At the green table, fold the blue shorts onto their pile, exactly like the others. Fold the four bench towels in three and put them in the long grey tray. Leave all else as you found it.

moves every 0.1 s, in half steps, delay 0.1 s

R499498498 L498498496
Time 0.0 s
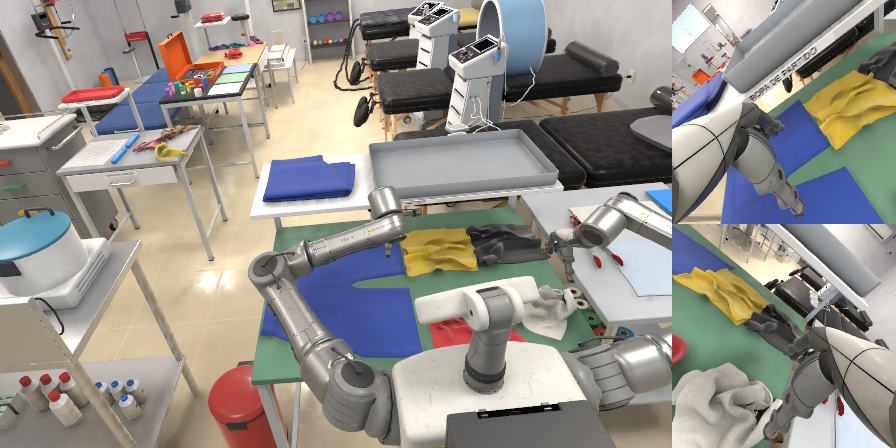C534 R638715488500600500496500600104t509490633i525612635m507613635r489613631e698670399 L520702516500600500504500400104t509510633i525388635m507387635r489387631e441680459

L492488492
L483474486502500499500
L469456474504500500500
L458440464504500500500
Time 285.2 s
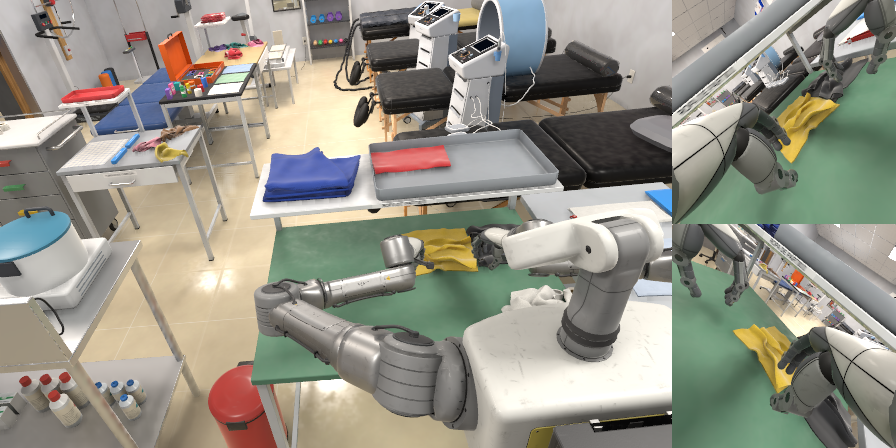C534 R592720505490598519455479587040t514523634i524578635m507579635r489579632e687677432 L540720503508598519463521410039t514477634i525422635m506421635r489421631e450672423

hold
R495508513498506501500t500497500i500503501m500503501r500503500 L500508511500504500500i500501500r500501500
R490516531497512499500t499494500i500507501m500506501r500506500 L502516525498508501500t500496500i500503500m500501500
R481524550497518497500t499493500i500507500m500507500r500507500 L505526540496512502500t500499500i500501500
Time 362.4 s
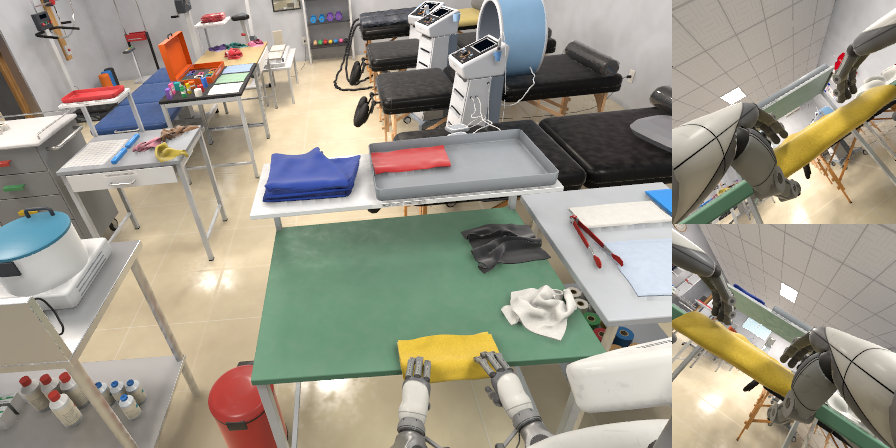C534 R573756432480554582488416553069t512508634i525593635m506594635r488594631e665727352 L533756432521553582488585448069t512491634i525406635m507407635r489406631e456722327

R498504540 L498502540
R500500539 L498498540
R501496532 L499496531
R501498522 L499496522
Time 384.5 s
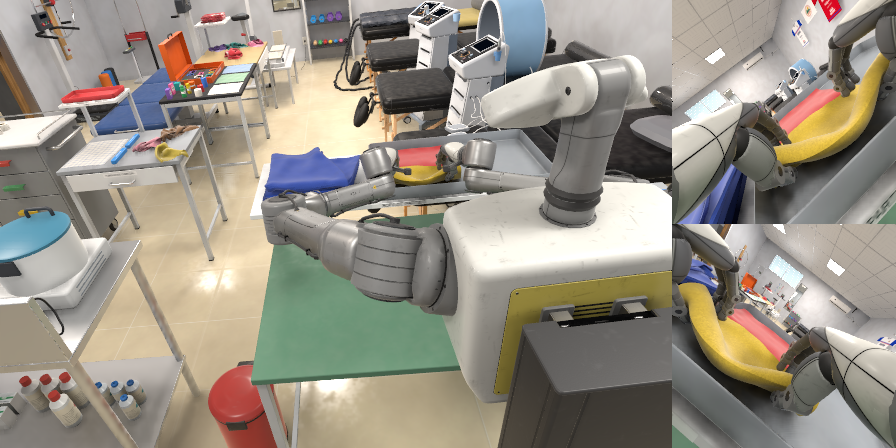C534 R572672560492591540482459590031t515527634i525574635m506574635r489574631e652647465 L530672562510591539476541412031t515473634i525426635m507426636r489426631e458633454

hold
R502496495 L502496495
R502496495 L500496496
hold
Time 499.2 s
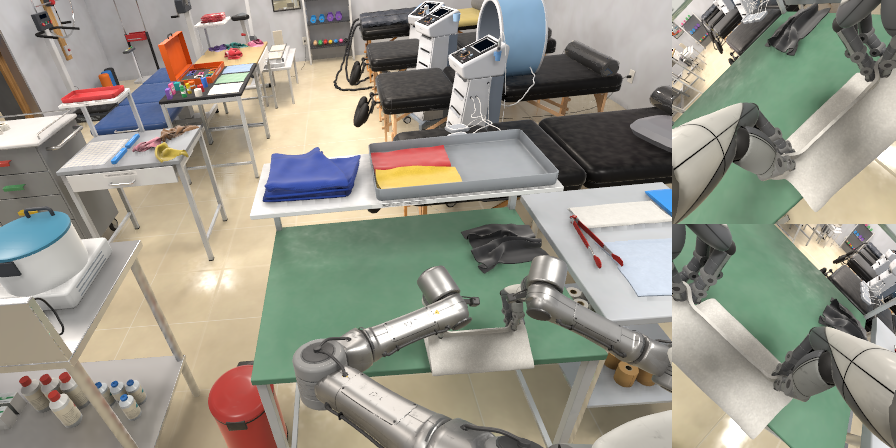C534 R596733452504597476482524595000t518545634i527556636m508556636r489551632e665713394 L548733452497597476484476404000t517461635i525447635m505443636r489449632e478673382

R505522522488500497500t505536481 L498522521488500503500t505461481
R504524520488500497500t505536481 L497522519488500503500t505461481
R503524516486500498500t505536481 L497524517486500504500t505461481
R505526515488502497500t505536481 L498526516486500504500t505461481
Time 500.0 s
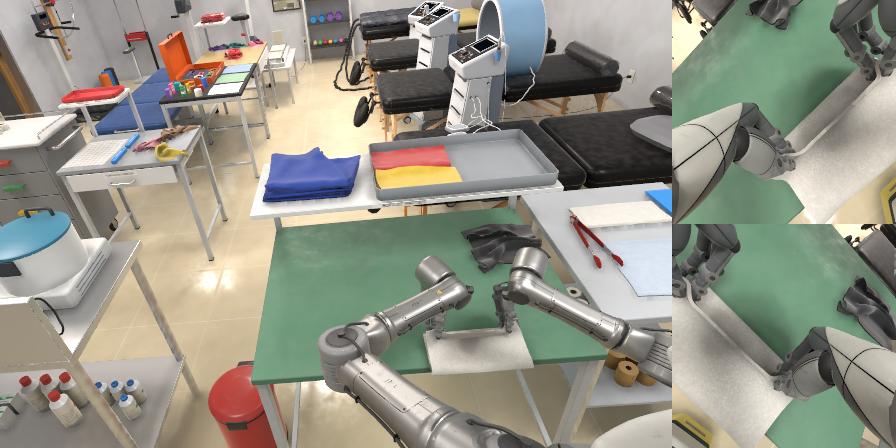C534 R596743458508591458483542589000t518545634i527556636m509556636r489551632e659709397 L548743458494591459485458410000t517461635i525447635m505443636r489449632e488676390

Rt505536481 Lt505461480
Rt505536481 Lt505461480
Rt505536481 Lt505461481
Rt504532484i493479490m497489494r500502500 Lt504465483i495518491m500512494r500498500
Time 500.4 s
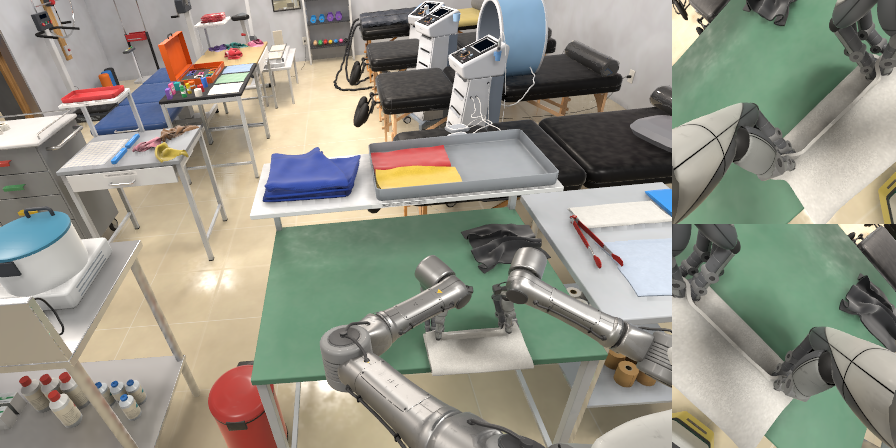C534 R596743458508591459483542589000t518545634i527556636m509556636r489551632e659709397 L548743458494591458485458411000t517461635i525447635m505444636r489449632e488676390

R505500502t501513493i497496498m498501497r500511501 L496498502t501483493i499503498m501499498r500488501
Rt497488500i499512500m499512500r500522501 Lt498507499i501483501m501489499r500478500
R505498502t496477500i498520499m500516499r500526501 L498498501503500501500t497518500i500478501m501484499r500477500
R503496503502500499500t496474501i499520498m500516499r500516499 L499498503t497521500i499477499m500484499r500485499
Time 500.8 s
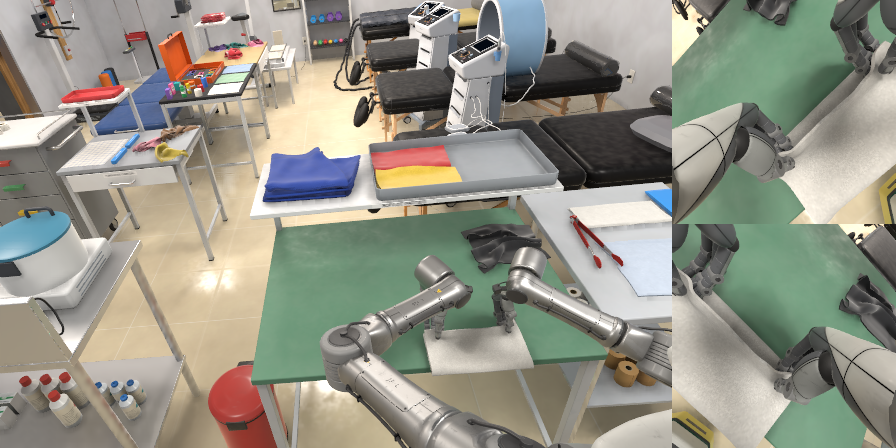C534 R597743459508591459483542589016t516535634i526568636m507568636r489573633e659709397 L547743458494591459485458411017t516466634i526433636m506433635r489428632e488676389

R501496502503500501500t498486500i499512499m500512499 L501498502503500501500t498512500i499488499m500488500r500493499
R500498500503500501500t499497500i499503500m500506500 L503496501503500501500t500503500
R503498501i500499500 L502496499r500499500
R503498501503500501500i500499500 L500498500502500499500t500499500i500501500
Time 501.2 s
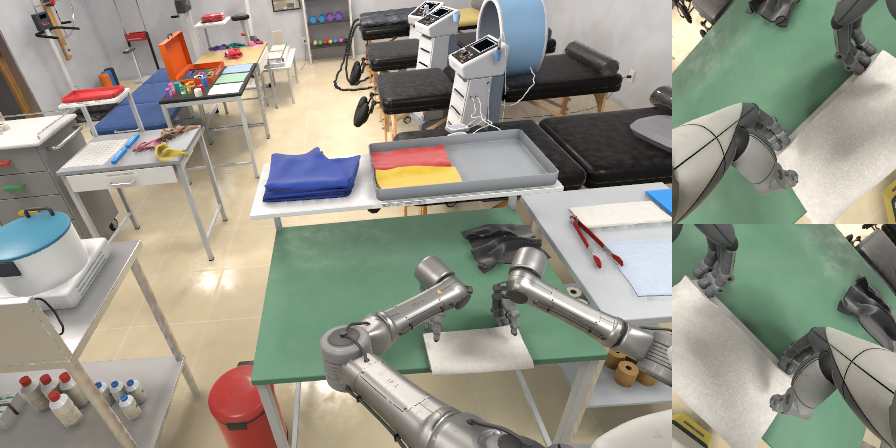C534 R597743459508591460483541590041t514522634i525579635m507579635r489579631e659709397 L547743459493591460485459410041t514478634i525421635m506421635r489421631e488676389

L501498502504500498500
R500498500503500501500 L501498502
R501496502 L501496502503500501500
R503496501503500501500
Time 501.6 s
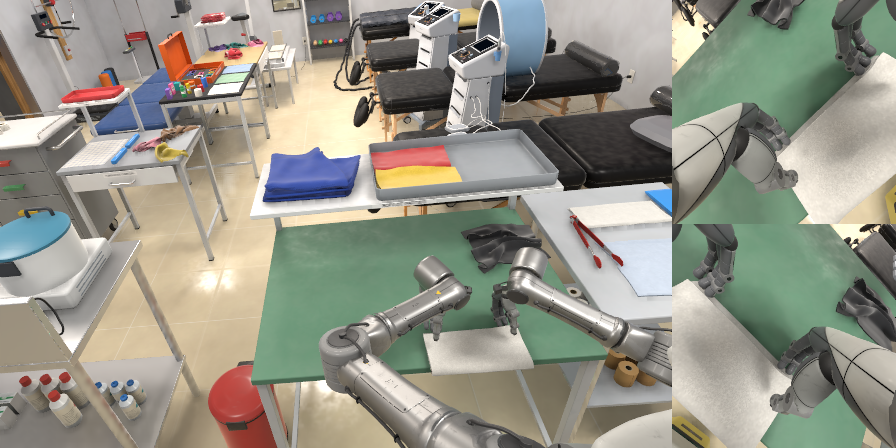C534 R596743460507592461482539590040t514522634i525579635m507579635r489579631e660709397 L547743460494592462485461409040t514477634i525422635m506421635r489421631e487676389

R503498501 L502498499502500499500
R502498499502500499500 L502498499502500499500
R500498500502500499500
hold
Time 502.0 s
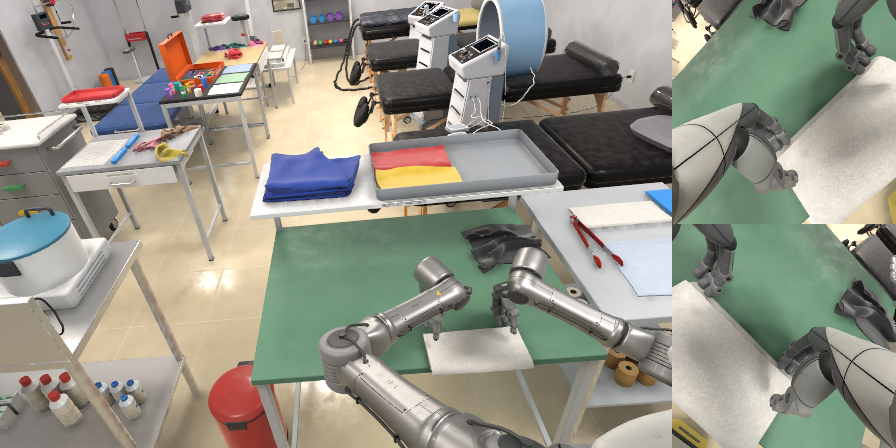C534 R597743461507592463482538591040t514522634i525579635m507579635r489579631e660709397 L547743460494592462484462409040t514477634i525422635m506421635r489421631e487676389

L502498499
hold
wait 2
R502498504503500501500 L500496504504500500500
R502496510505500502500 L500496511
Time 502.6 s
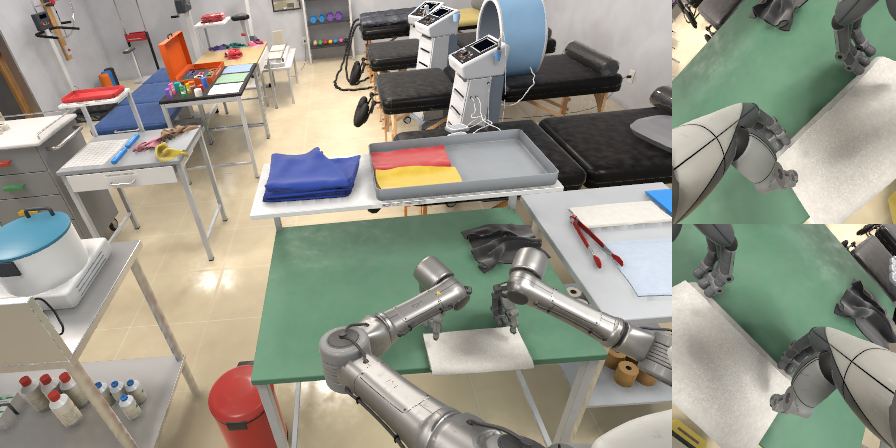C534 R596743461507593463482537591040t514522634i525579635m507579635r489579631e660709397 L547743461494593463484463408040t514477634i525422635m506421635r489421631e487676389

R503494516507500501500 L500494515506500499500
R502492519509502500500 L501490517508500499500
R500488515510502502500 L500488515510500498500
R500486509510500502500 L500486511510500498500
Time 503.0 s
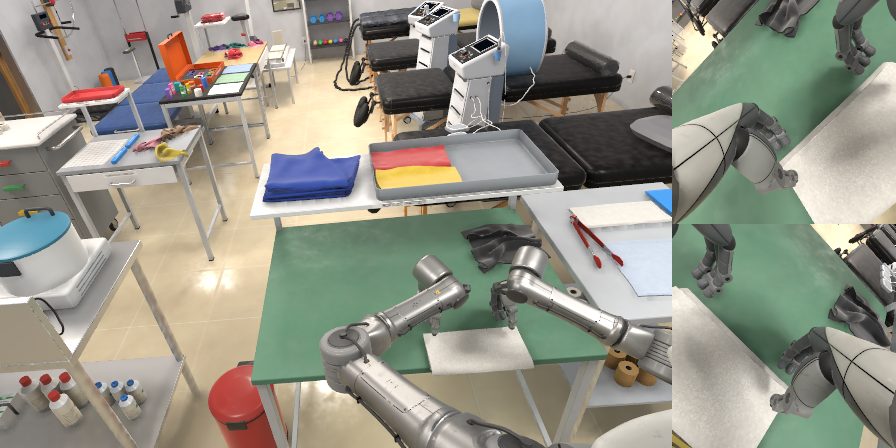C534 R596742465506595469483532593040t514522634i525579635m507579635r489579631e660708398 L547741465495595468484468407040t514477634i525422635m506421635r489421631e487676389

R502484504512500503500 L500484504513500499500
R504480498514500502500 L502480499514500498500e484494489
R503472492517500503500 L501472493516500497500
R501466488520500504500 L501464488518500496500
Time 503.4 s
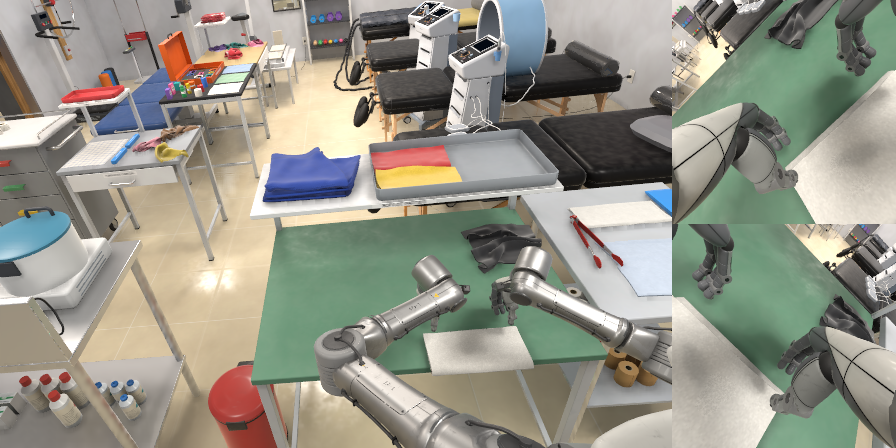C534 R596738466504598479482522596040t514522634i525579635m507579635r489579631e663709396 L547737466496597478484478404040t514477634i525422635m506421635r489421631e484675387

R502468484520500504500 L502466484521500497500
R503472481520500504500 L502470479523500497500
R503480477521500504500 L502480475523500497500
R503488472524498505500 L500490471524500496500
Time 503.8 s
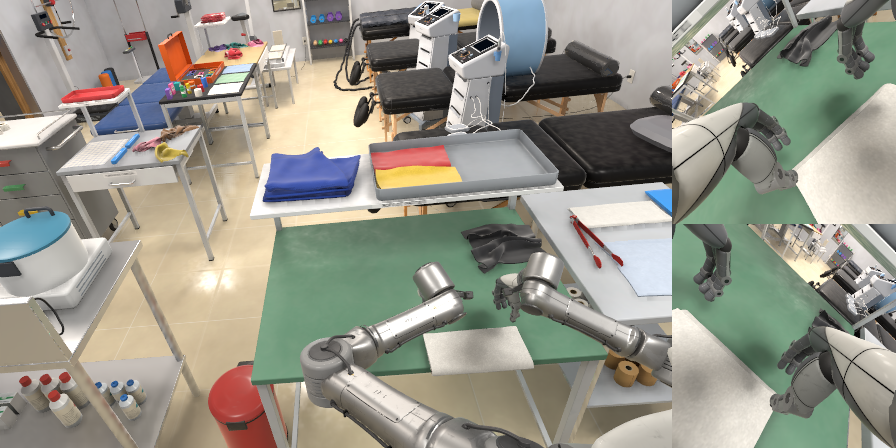C534 R596732463501600494482506598040t514522634i525579635m507579635r489579631e667713393 L547731463499600494483494402040t514477634i525422635m506421635r489421631e477676380

R503492463526498504500 L502494464524500496500
R504494455524500505500 L502494455524500496500
R503496444525498506500e532534459 L502496445526502495500
R504496439525498506500e533534457 L501498438526502495500
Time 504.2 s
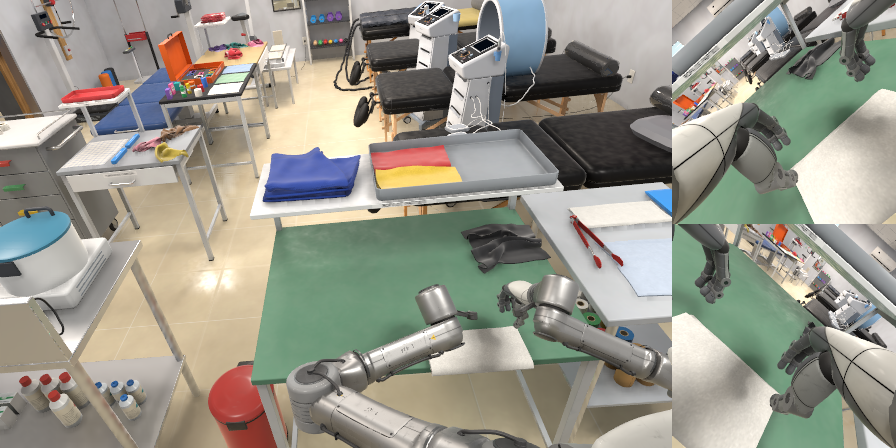C534 R597730455497599513481487597040t514522634i525579635m507579635r489579631e674720385 L547730455502599513483513402040t514477634i525422635m506421635r489421631e470683370

R505498432527500506500e531536451 L502500431526502495500
R503500429524500505500 L501500429524500496500
R503502437519498503500 L503500437520500496500
R503502453514498502500 L503502453514500498500
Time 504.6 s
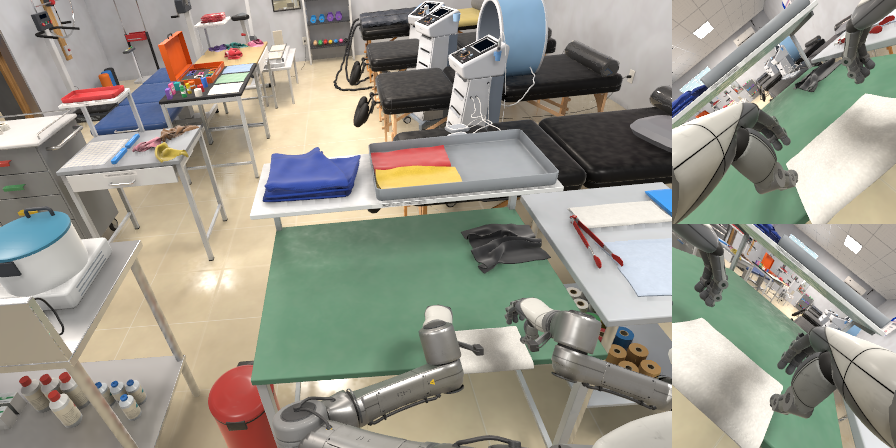C534 R597730442494595530481469593040t514522634i525579635m507579635r489579631e680728375 L547729442506595531483531406040t514477634i525422635m506421635r489421631e465691356

R502502475 L502502475
hold
L502500499500500500500
L502500499
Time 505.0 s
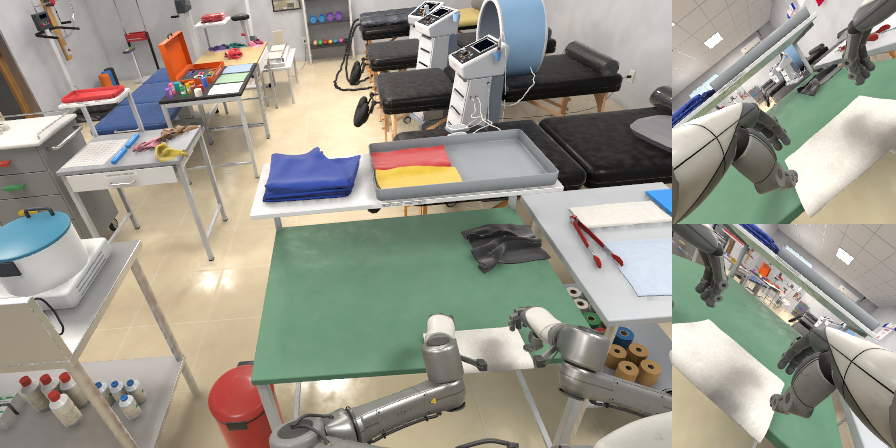C534 R597730439493594533481466592040t514522634i525579635m507579635r489579631e680729372 L547730439506594534483534407040t514477634i525422635m506421635r489421631e464693353

hold
Re504494505
Re519478522
Re531460541
